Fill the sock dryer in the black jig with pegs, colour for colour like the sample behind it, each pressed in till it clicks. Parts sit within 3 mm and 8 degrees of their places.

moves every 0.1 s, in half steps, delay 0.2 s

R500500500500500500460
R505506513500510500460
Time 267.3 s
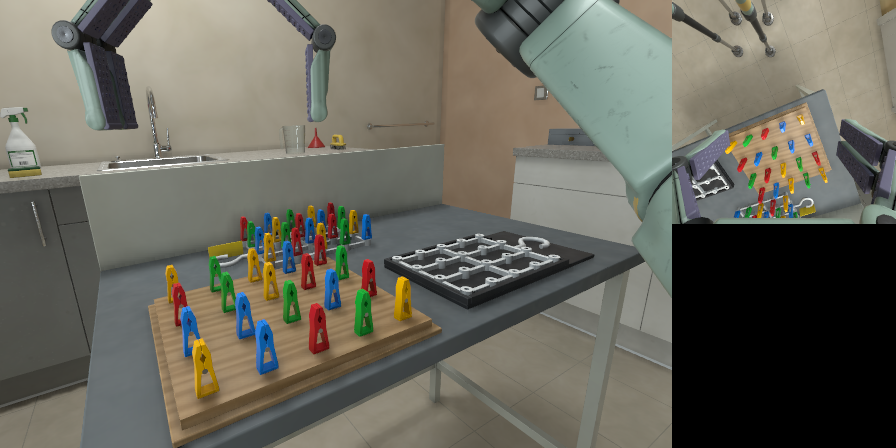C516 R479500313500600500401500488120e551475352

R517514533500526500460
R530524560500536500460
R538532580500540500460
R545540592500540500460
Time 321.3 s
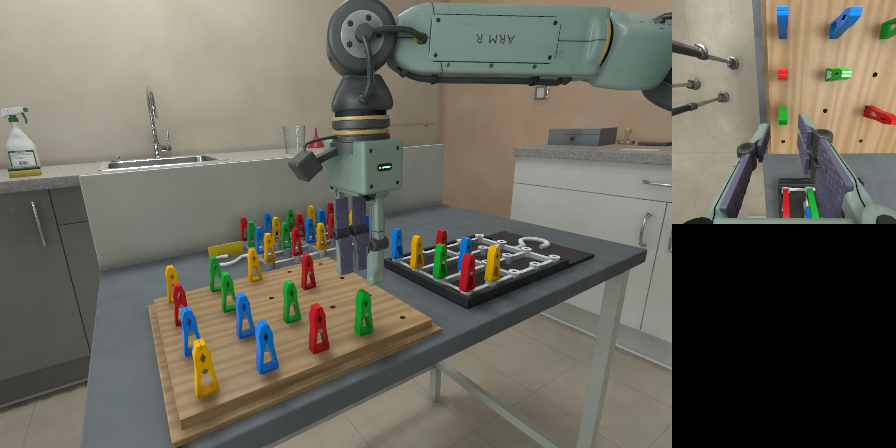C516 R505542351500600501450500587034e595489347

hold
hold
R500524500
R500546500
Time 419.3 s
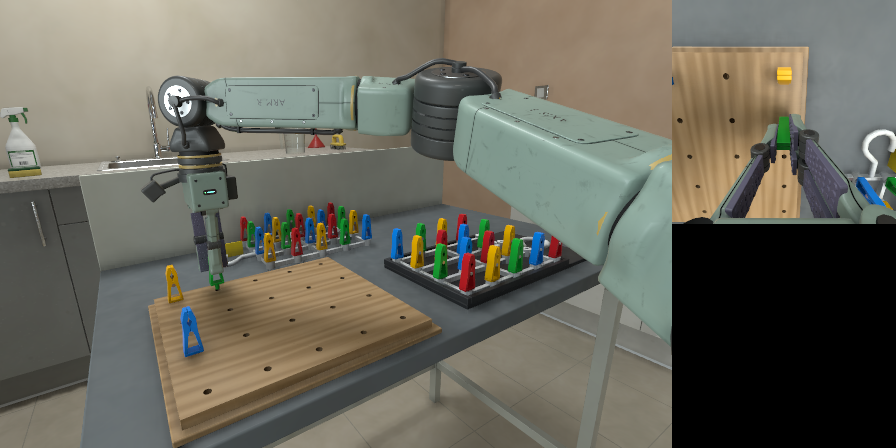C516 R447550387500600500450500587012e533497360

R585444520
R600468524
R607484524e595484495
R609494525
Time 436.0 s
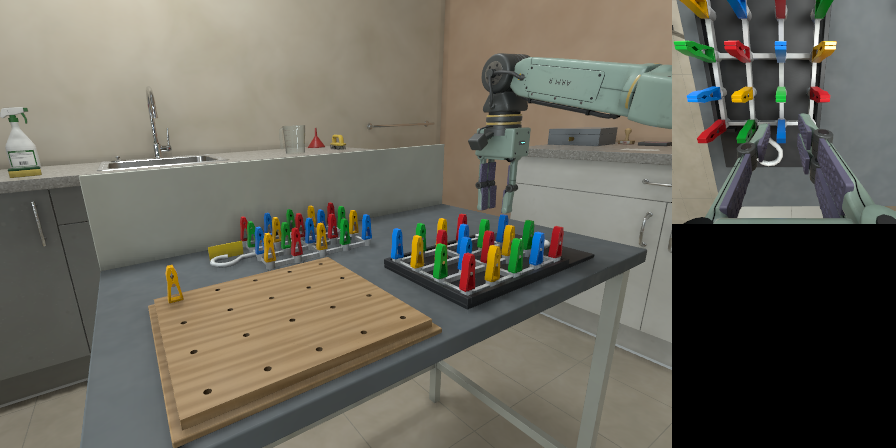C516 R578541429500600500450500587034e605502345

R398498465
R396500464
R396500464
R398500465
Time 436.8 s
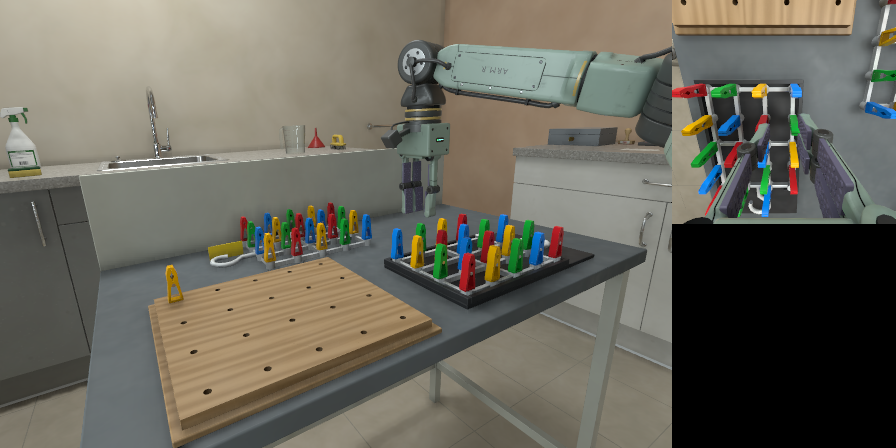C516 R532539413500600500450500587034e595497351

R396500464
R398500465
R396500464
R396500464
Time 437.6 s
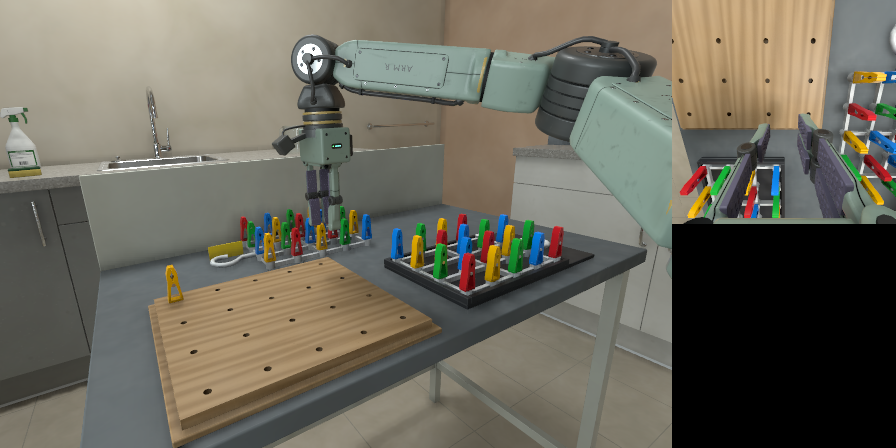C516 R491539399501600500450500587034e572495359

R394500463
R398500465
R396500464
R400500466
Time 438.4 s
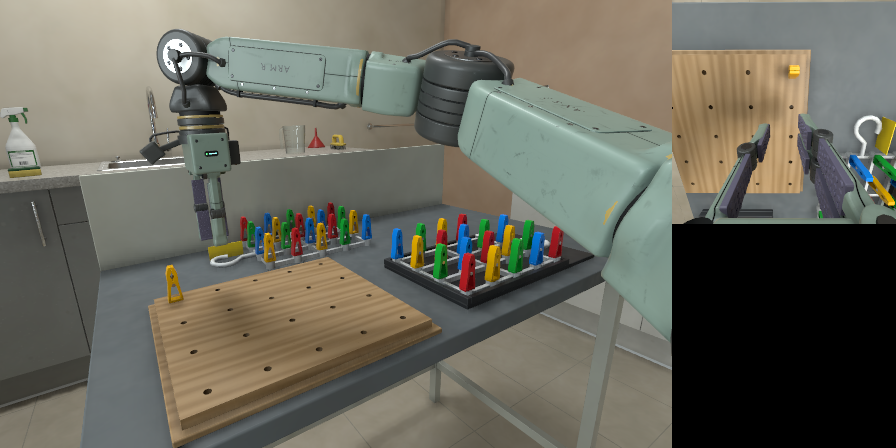C516 R448539384501600500450501587034e535494360

R453520483
R477514493
R492506499
hold
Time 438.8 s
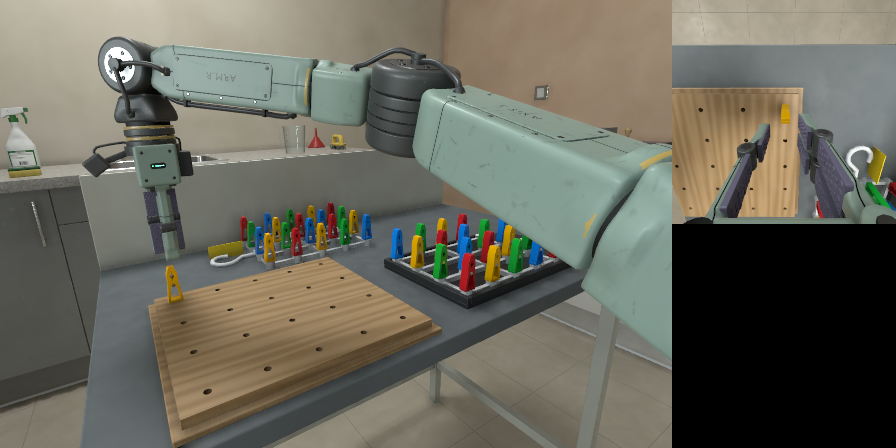C516 R434542379501600500450500587034e520497356

hold
R500522500
R498546499
R498558499
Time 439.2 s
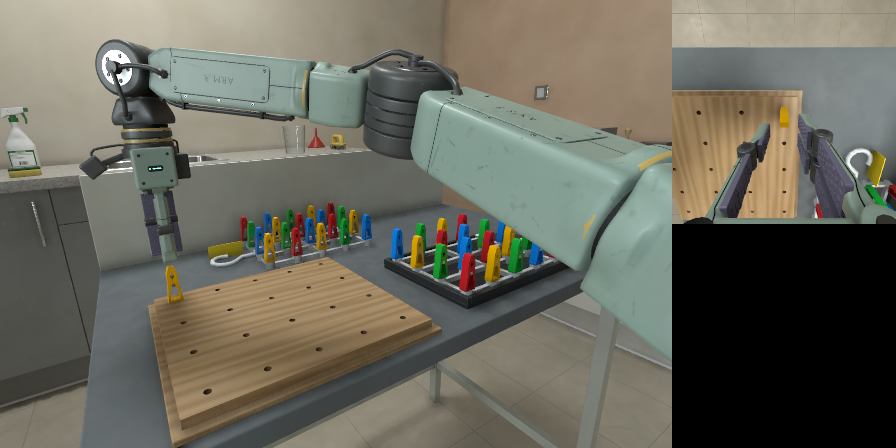C516 R433543379500600500450500587034e519497356

R500554500499500502473
R500536500
R500518500
R500506500
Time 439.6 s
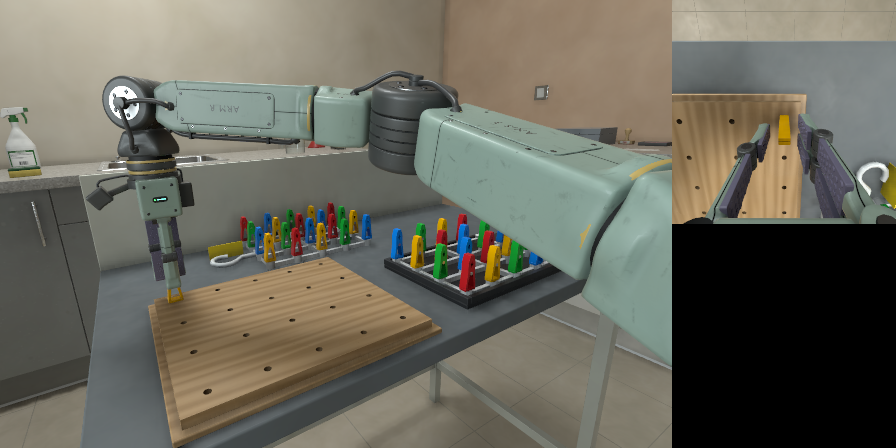C516 R433554379500600500450500587033e520502358

hold
hold
hold
hold
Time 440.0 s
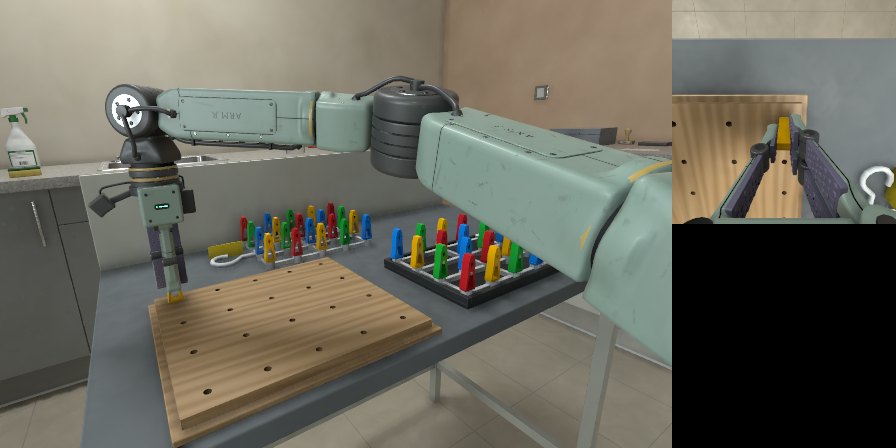C516 R433555379499600500450500587012e521503358

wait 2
R500476500
R502450501
R515422506
R533414514
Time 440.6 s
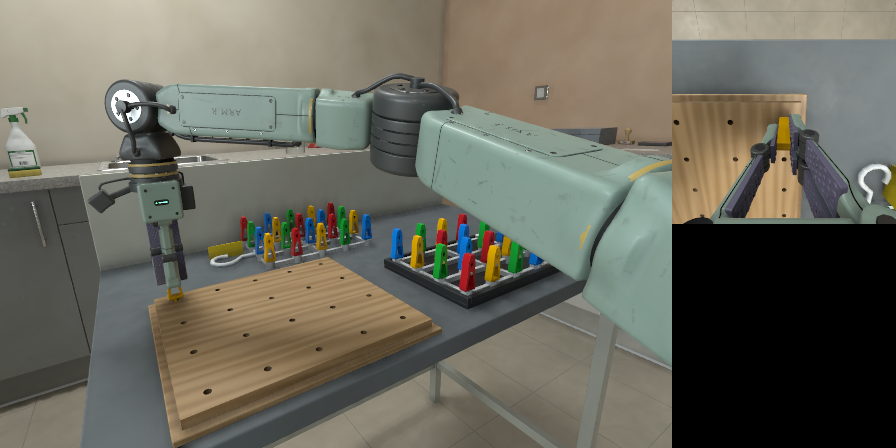C516 R433552379499600500450500587012e521502358

R559420526
R578442536
R593466542
R600484545
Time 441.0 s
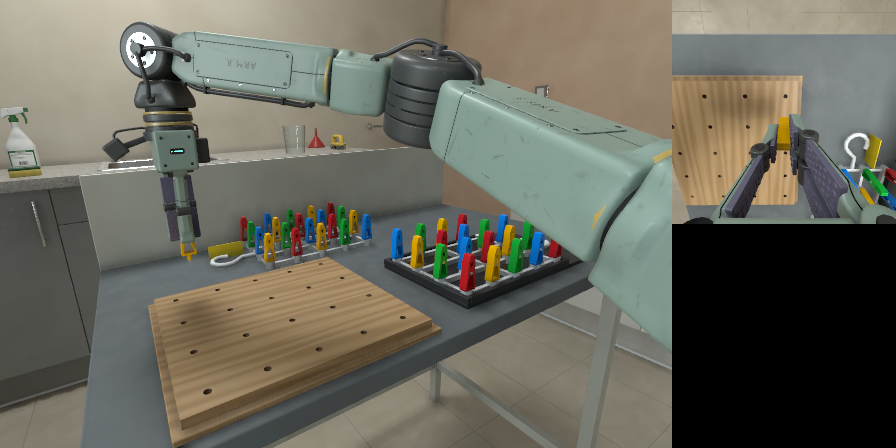C516 R442536383499600500450499587012e525494357

R601494543
R602498546
R602500546
R600502545
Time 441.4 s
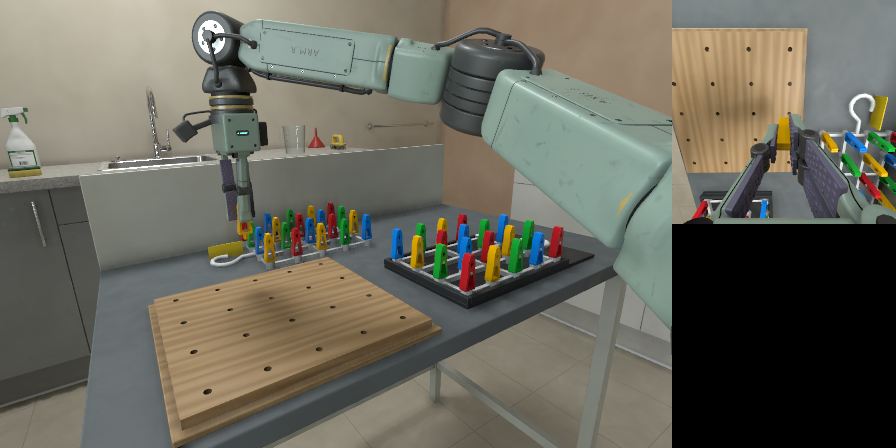C516 R466532394499600500450499587012e548492360

R600502545
R600500545
R602500546
R602500546
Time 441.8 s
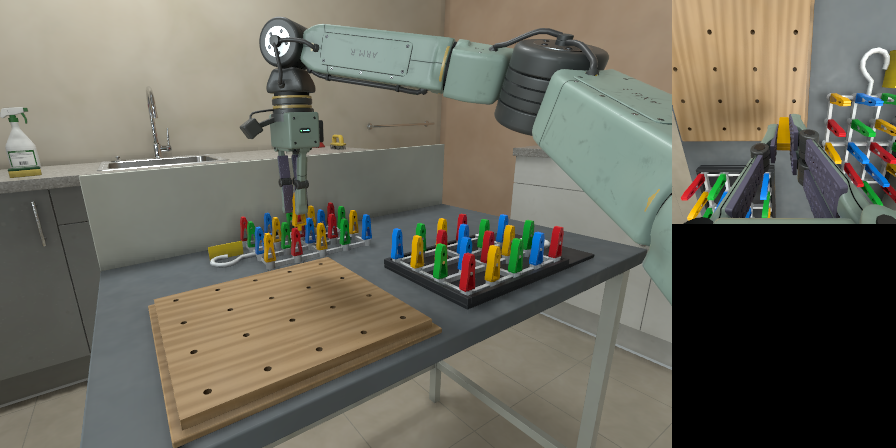C516 R484532402499600500450500587012e560492360

R602500546
R601500543501500498500
R600500545
R602500546
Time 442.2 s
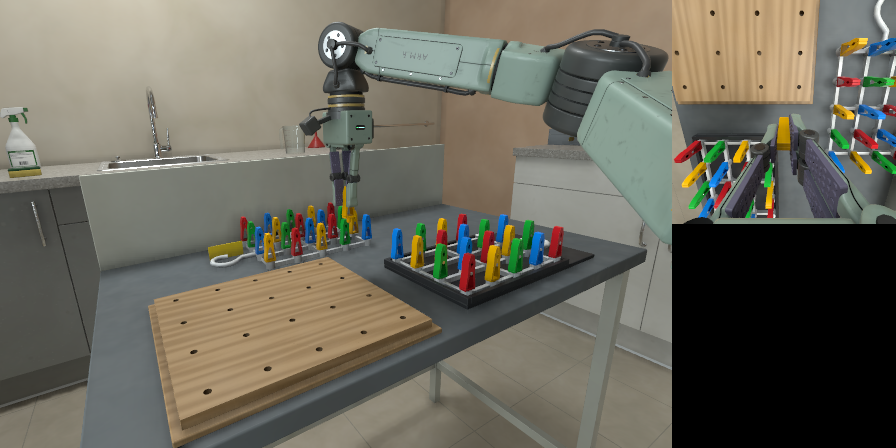C516 R506532412499600500450500587012e574494358

R602500546
R602500546
R600500545
R602500546
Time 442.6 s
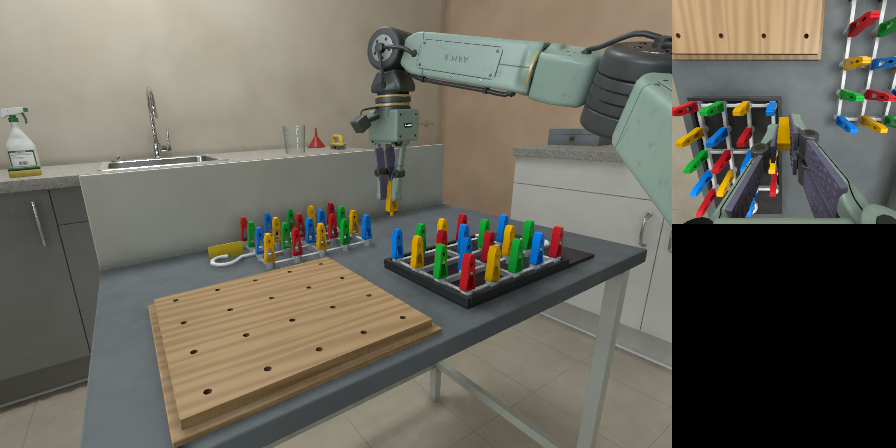C516 R527532421499600500450500587012e584495355

R602500546
R602502546
R600504545
R600506545
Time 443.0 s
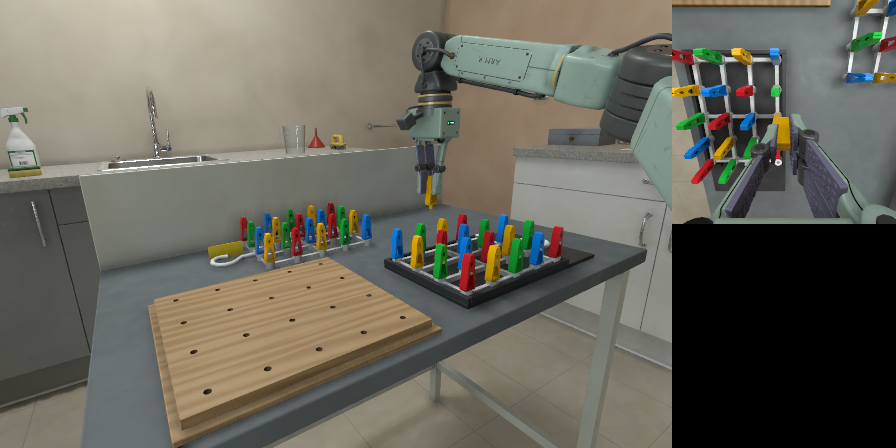C516 R549532431499600500450500587012e588496354

R597516544
R589532541
R569558532
R546578521
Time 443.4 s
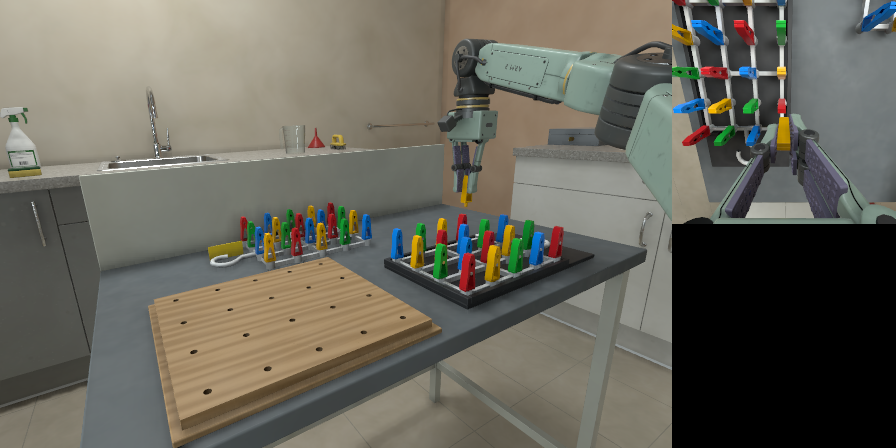C516 R570535440499600499450500587012e588498355

R520568510
R505548504
R497522501
R498508499
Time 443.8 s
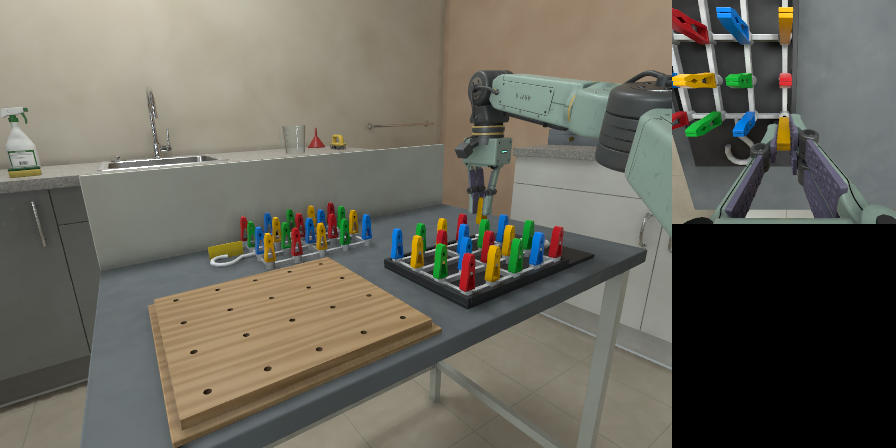C516 R579549444500600500450500587012e590505356

hold
hold
R500506500
R500514500
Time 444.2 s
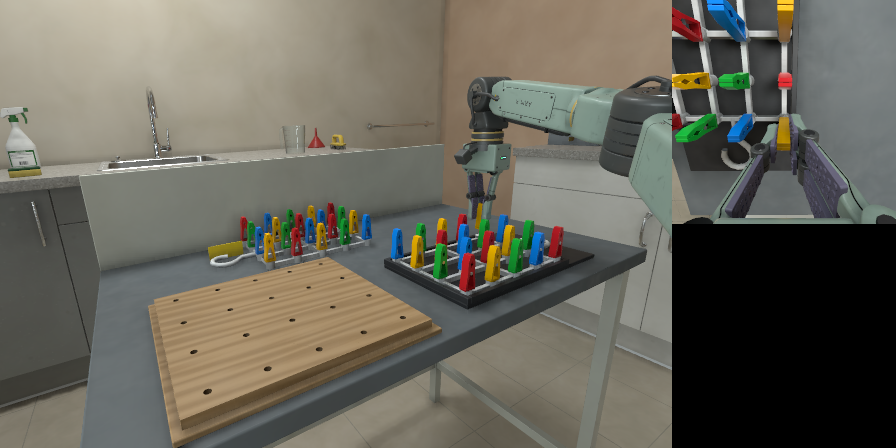C516 R578550444500600500450500587012e590506356

R502524501
R502528501
R500524500
hold
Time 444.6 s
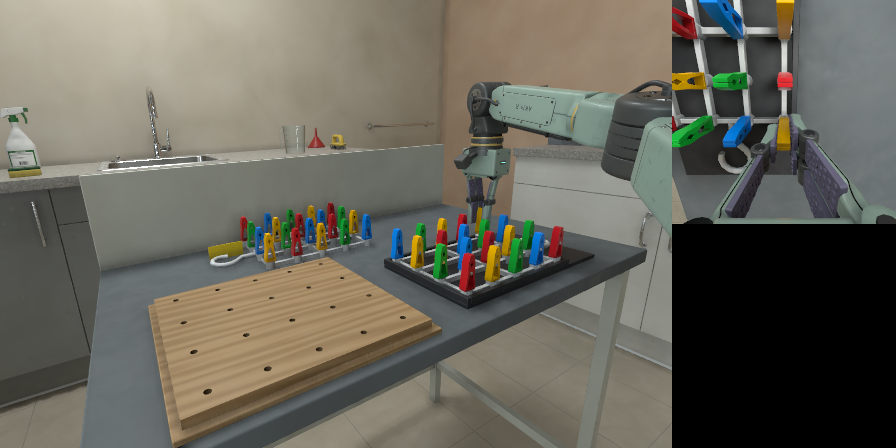C516 R578553444500600500450500587012e591507356

R500504500
R500494500
hold
R500494500
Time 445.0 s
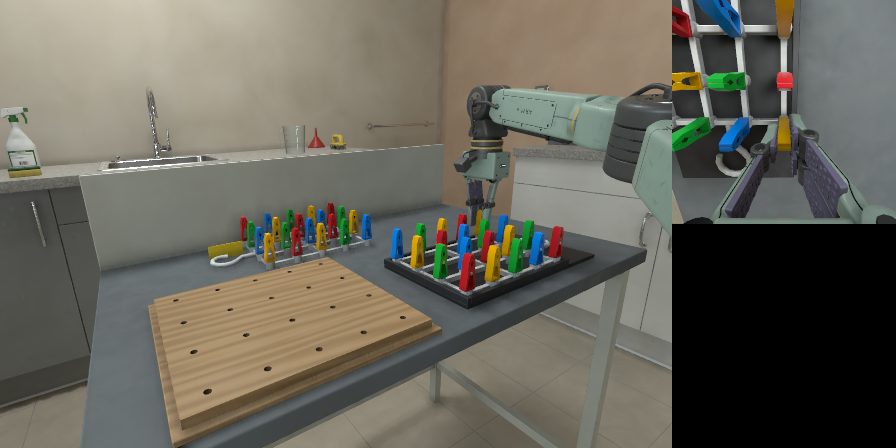C516 R578555444500600500450500587012e592508355

hold
hold
R500500500
R500504500500500500521
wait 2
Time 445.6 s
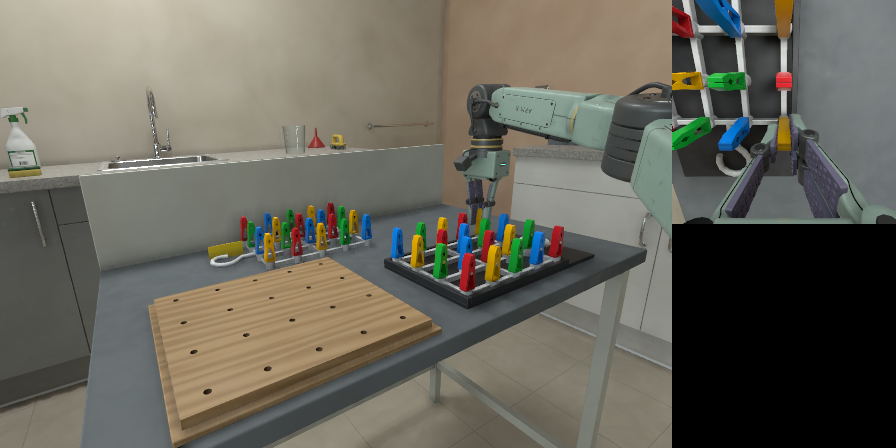C516 R578554444500600500450500587012e591508356

hold
hold
hold
R500498500
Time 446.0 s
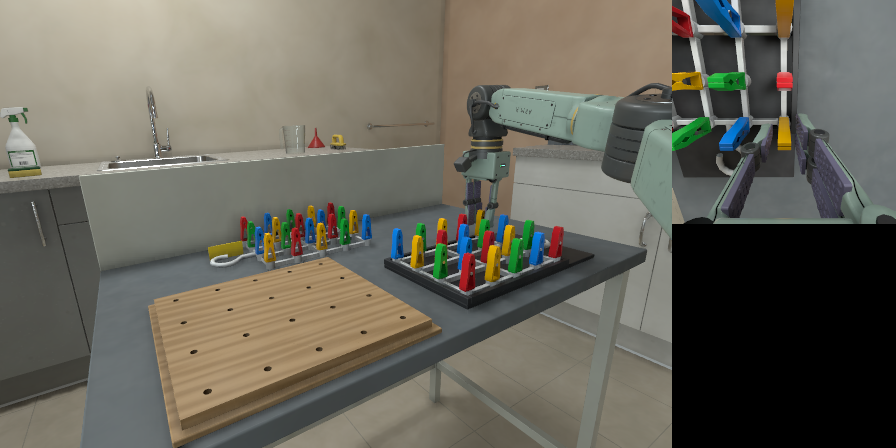C516 R578554444500600500450500587032e591508356

R500486500
R500468500
R500440500
R500416496
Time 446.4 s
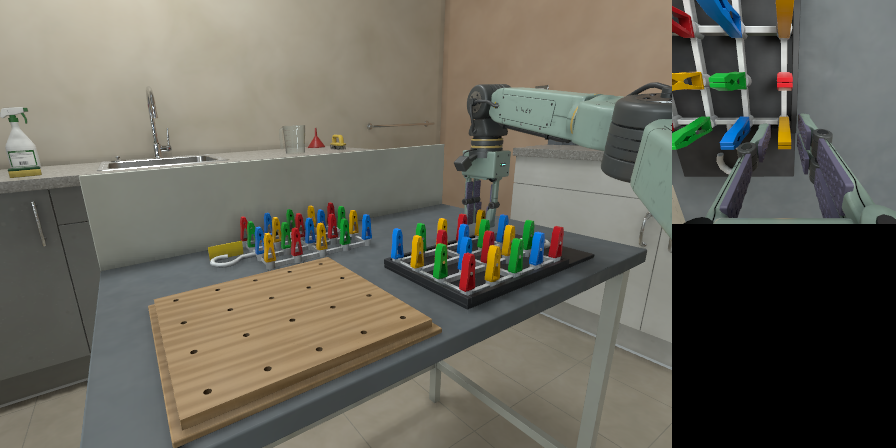C516 R578553444500600500450500587033e591507356

R497404481
R495404465500500500527
R491410447
R491420438498500499539
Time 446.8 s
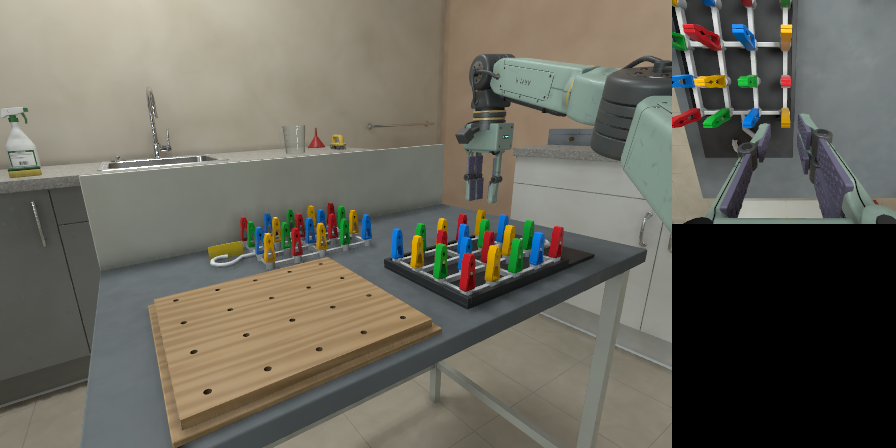C516 R578538442499600500450500587033e587500355

R493442443
R492462456
R495482474
hold
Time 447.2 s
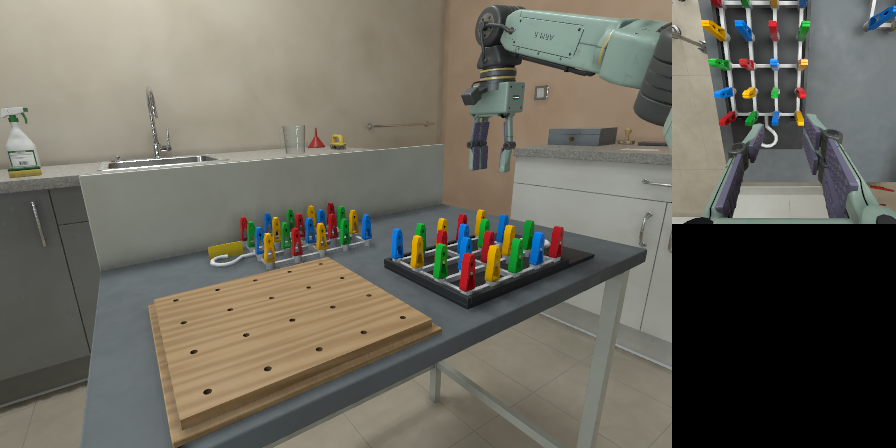C516 R576521431500600500450500587053e595491348

hold
hold
hold
hold
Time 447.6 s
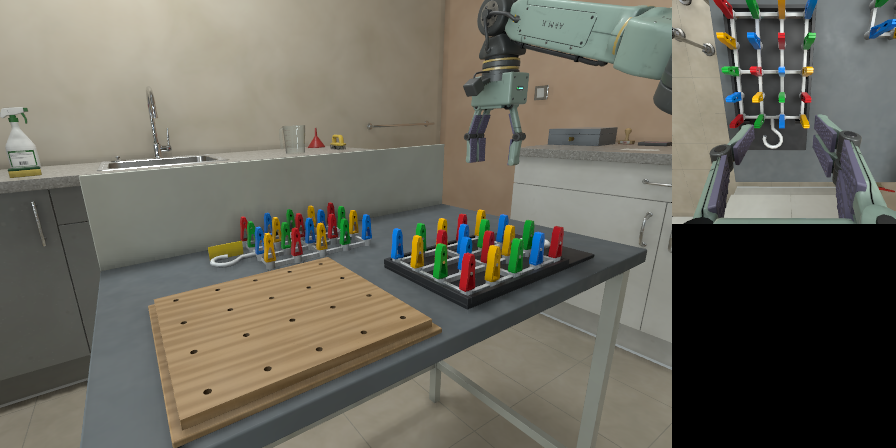C516 R576519428500600500450500587072e597490346

hold
hold
hold
hold
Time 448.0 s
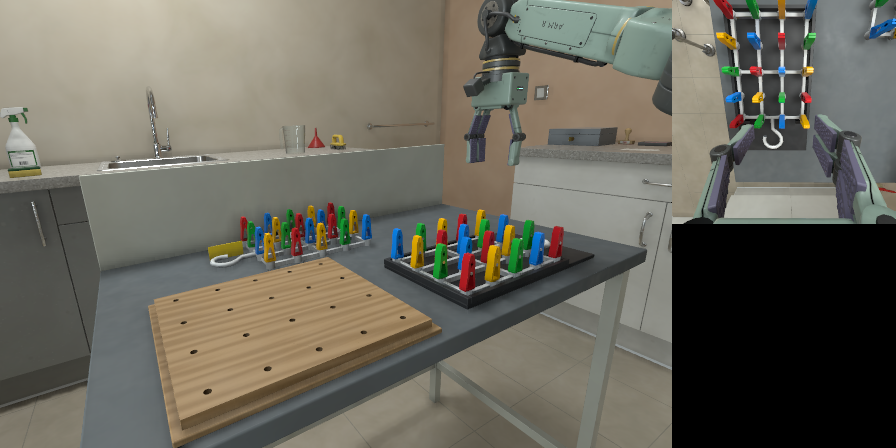C516 R576519428500600499450500587072e597490346

hold
hold
hold
hold
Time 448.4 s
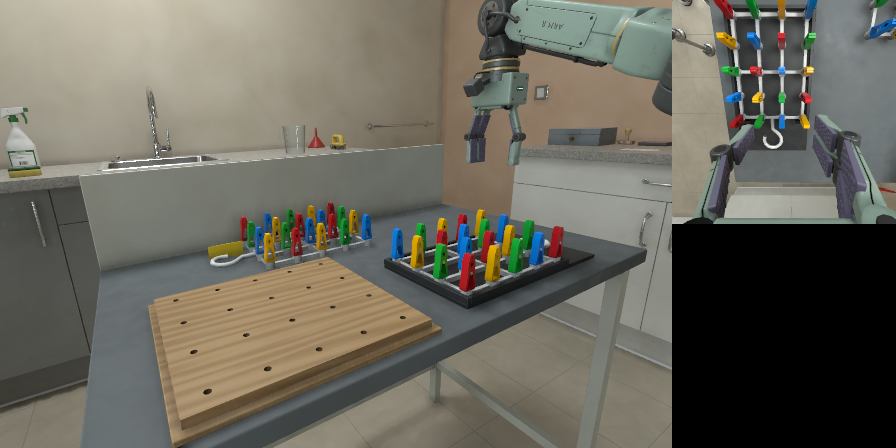C516 R576519428500600499450500587072e597490346

done
